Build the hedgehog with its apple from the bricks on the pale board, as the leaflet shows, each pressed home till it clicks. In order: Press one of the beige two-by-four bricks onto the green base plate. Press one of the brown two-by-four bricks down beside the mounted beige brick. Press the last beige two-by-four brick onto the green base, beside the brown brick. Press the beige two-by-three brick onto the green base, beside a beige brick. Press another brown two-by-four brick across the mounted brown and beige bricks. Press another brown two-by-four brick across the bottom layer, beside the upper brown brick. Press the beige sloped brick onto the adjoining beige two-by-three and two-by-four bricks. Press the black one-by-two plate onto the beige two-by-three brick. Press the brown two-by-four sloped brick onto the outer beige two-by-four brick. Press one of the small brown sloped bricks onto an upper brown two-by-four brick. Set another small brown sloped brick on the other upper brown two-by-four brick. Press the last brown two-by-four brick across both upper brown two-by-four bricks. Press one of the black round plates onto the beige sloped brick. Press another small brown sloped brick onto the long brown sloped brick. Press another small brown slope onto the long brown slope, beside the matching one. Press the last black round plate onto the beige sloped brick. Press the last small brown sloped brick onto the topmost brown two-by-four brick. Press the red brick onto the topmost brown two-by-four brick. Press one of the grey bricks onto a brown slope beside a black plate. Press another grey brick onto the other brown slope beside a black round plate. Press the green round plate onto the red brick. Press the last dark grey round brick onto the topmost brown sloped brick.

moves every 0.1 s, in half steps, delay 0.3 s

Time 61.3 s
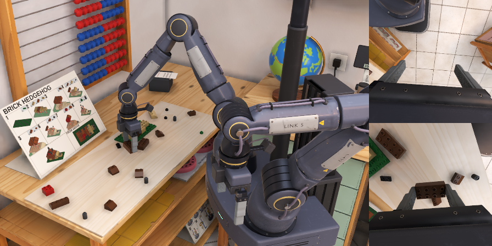C530 R449734609500600499548500412062e500615612 L529674450500600500526500403110e607608454

R505498625501574501500
R504500609501564501500
R504500585501550501500
R503502558500534500500
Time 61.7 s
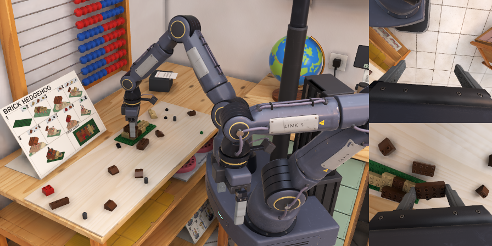C530 R450734637500600499491499400062e501619619 L529674450500600500526500403110e607608454

R501510530501518499500
R501518510
R500512500501500501500
hold
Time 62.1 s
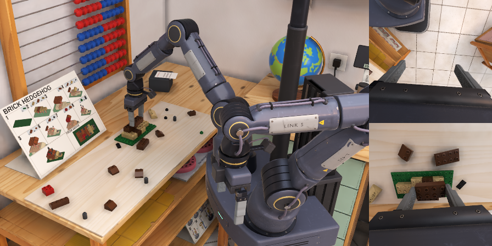C530 R450734656500600499453499412062e499624623 L529674451500600500526500403110e607608454

hold
R503512497
R503528497
R501530499
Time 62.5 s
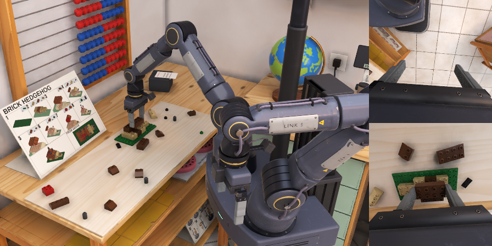C530 R450737658500600500451500413062e498626624 L529674451500600500526500403110e607608454

R500520500
R499510501
R497506503
R499504501
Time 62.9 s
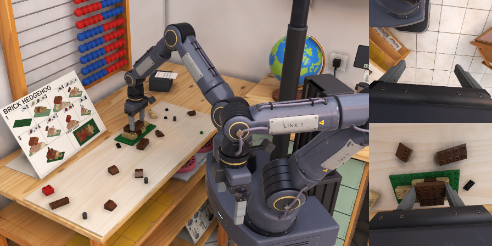C530 R450742657500600500451500413062e496628625 L529674451500600500526500403110e607608454

R500506500
R501508499
R501510499
R501518499
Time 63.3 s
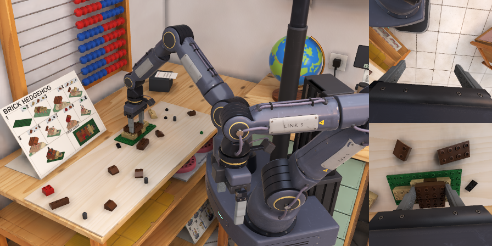C530 R450744658500600500451500413062e495630626 L529674451500600500526500403110e607608454

R501526499
hold
hold
hold
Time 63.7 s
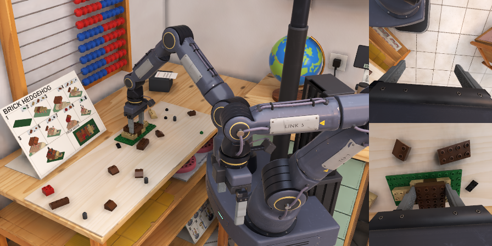C530 R450745658499600500451500413062e495630626 L529674450500600500526500403110e607608454

R501510499
R501500499499500499510
R501498499
hold
hold
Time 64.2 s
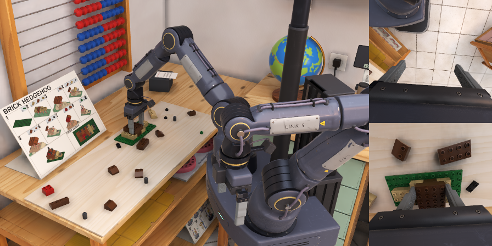C530 R450745658499600500451500413062e494631627 L529674450500600500526500403110e607608454

R503496500
R503480500
R501462501
R507458513501492501500
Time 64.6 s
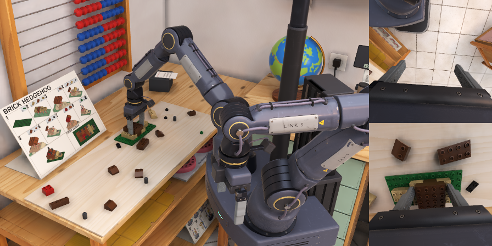C530 R450745658500600500451500413072e494631626 L529674451500600500526500403110e607608454

R512464530500484500507
R520478561500470500500
R527492590500456500500
R535500613500446500500
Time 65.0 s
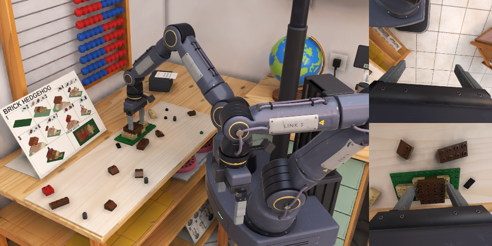C530 R450739659500600500453500412072e497627626 L529674450500600500526500403110e607608454

R535500621500440500500
R537500620500440500500
R534502608501446501500
R528510587501458501500
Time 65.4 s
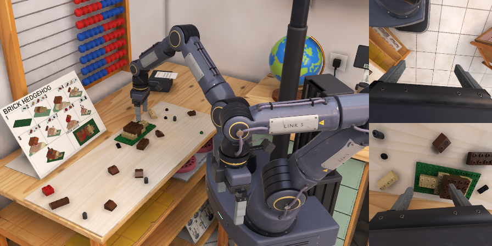C530 R455737677500600500481500402079e501632633 L529674451500600500526500403110e607608454

R517520556500472500500
R511528529501484499500
R504528510503494500500
R501518501
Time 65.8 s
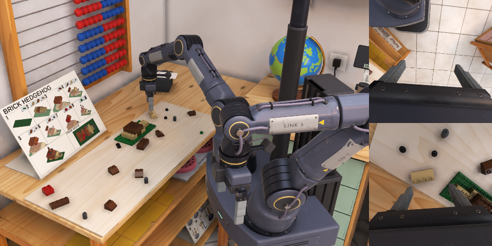C530 R462738701500600499520499402079e505646644 L529674451500600500526500403110e607608454

hold
hold
hold
hold
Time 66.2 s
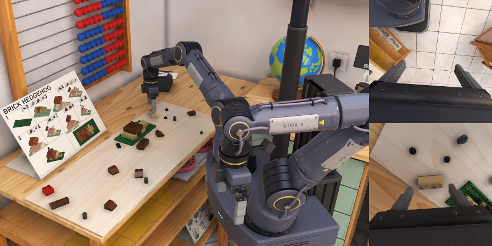C530 R463743705500600500528500404079e505652647 L529674451500600500526500403110e607608454

R501512499
R502526496
R503532497
R503530497
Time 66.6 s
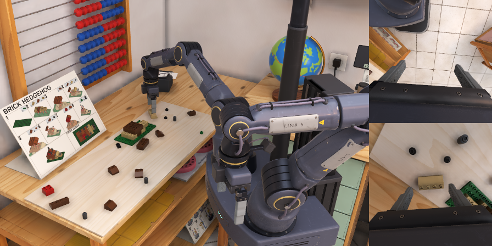C530 R463744705500600500528500404079e505652647 L529674451500600500526500403110e607608454

R501522499
R501510499500500500460
R501504499500500500460
R501500499500500500460
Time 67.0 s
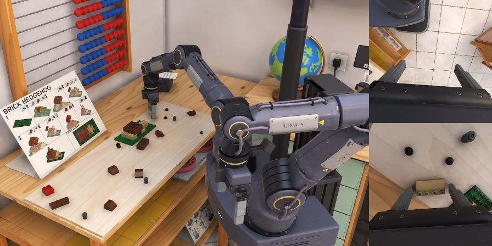C530 R463751705500600500528500404079e504656648 L529674451500600500526500403110e607608454

hold
R500498497500500500460
R500498497500500500460
R501496499500500500490
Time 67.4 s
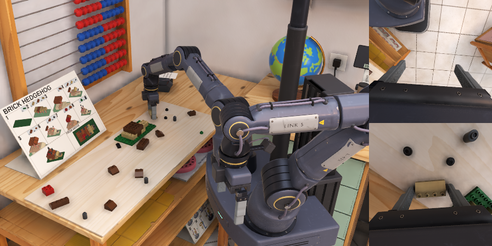C530 R463752705500600500528500404068e504657648 L529674451500600500526500403110e607608454

R501484499500500500490
R500466497501500501490
R499440490501494501500
R496424479500486500500
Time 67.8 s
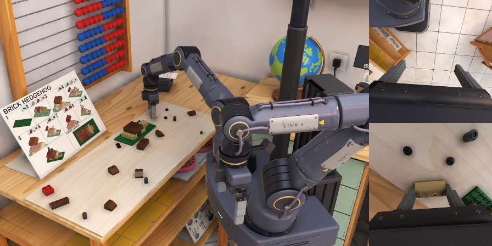C530 R463752705500600500528500404063e504657648 L529674451500600500526500403110e607608454

R487430457499474499500
R479450437499460499500
R471474414500446500500
R467488399500436500500
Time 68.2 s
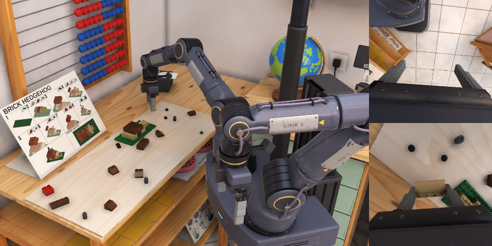C530 R462739701500600500535500406063e505648646 L529674451500600500526500403110e607608454

R469496400500436500500e505462476
R472498416499444501500
R480500439499460501500
R487502460500474500500
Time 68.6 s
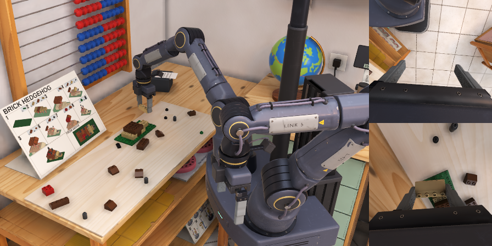C530 R456734682500600500570500429063e506636639 L529674451500600500526500403110e607608454

R495512477499486499500
R500516492
R501512499
hold
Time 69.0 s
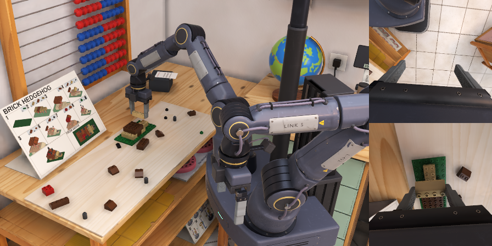C530 R452735671500600500587500451063e506632636 L529674451500600500526500403110e607608454

hold
hold
R501512501501500501500
R501526501
R501528499
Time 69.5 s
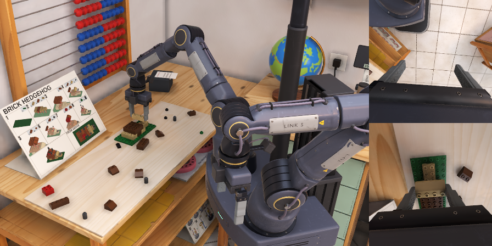C530 R452737670500600500587499451063e505633636 L529674451500600500526500403110e607608454

R501520499
R499512496
R499506493
R500504494
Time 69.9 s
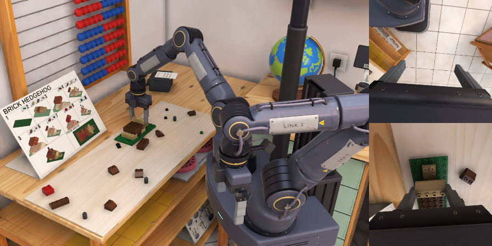C530 R452742671500600500587500451063e504635637 L529674451500600500526500403110e607608454

R500504497
R501508499
R501508499
R501512499
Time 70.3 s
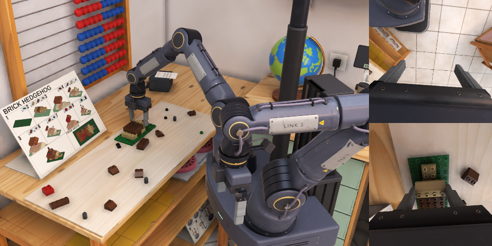C530 R451744670500600500587500451063e503636638 L529674451500600500526500403110e607608454

R501518499
R501518499
hold
hold
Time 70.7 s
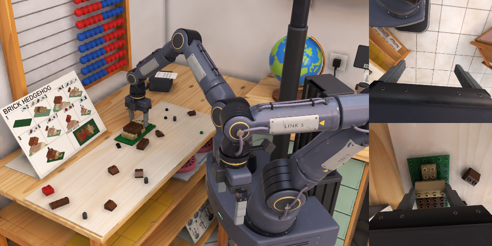C530 R451745670500600500587500451063e503637638 L529674450500600500526500403110e607608454

R501506499
R501500499499500501510
R501498499
hold
hold
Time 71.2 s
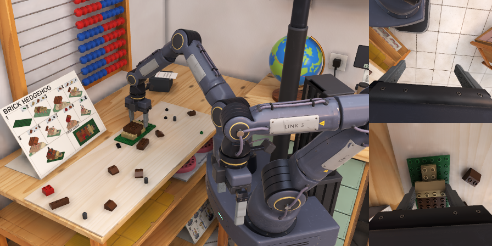C530 R451746670500600500587500451063e503638638 L529674450500600500526500403110e607608454

R501494499
R501482499
R501468499500502500500
R496458490500506500500
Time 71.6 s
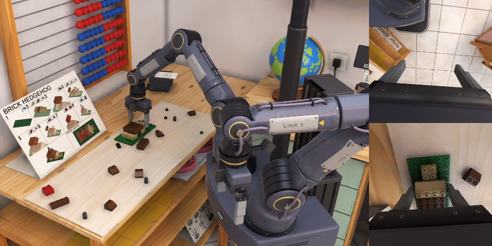C530 R451746670499600500587500451073e503637638 L529674451500600500526500403110e607608454

R491456479500510500500
R478470457501520499500
R466490438500532500500
R453498415500544500500
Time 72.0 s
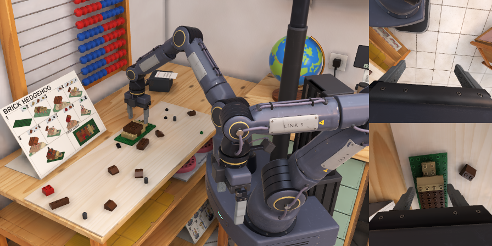C530 R450739668499600500586500448073e504634636 L529674451500600500526500403110e607608454

R447498404500552500500
R449498405500550500500
R454500417500546500500
R468512440500534500500
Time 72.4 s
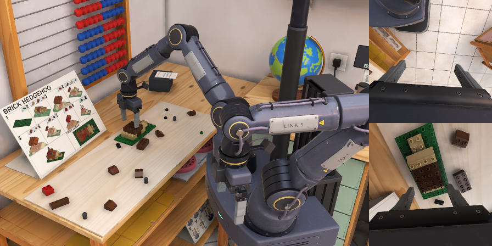C530 R442737654500600500569500428073e500630630 L529674451500600500526500403110e607608454

R478526457500522500465
R492530480500510500500
R497526491
R501514499
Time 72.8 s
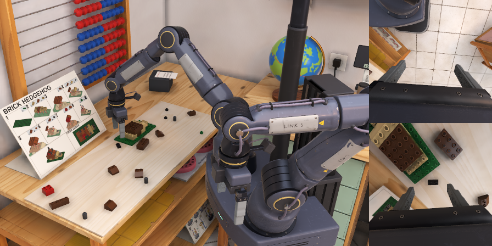C530 R433739638500600500544500410073e491629622 L529674450500600500526500403110e607608454

hold
hold
hold
hold
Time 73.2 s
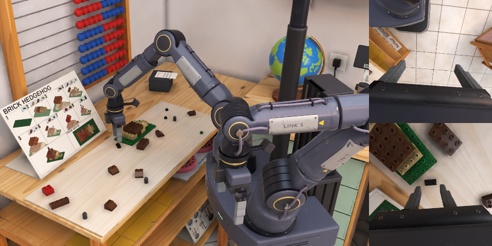C530 R432743636500600500542500409037e488632621 L529674451500600500526500403110e607608454

hold
R503514500
R503530500500502500500
R503538500
R503534500
R501524501
